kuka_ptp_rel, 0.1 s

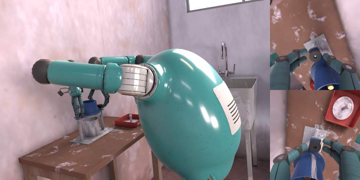R joints 104 49 -67 94 93 -95 -130, 509 -86 155, 1 2 -100, -95 -30 -1, 42, tips 0 -30 145, 12 29 146, -12 29 146. L joints 112 52 -79 95 -80 88 38, 505 92 155, -1 0 -100, 88 -48 -1, 42, tips 0 30 145, 12 -29 146, -12 -30 146. Torso joints 432. Base. Camera -396 939 454, 53 -83 -17, -85 -52 -10

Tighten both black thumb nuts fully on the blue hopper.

R: PTP_REL {A1 1.74, A2 0.48, A3 -0.10, A4 -0.33, A5 1.55, A6 -0.73, A7 -0.13}
R: GRIP(42.1)
L: PTP_REL {A1 1.22, A2 0.34, A3 0.66, A4 -0.36, A5 1.13, A6 1.34, A7 -0.22}
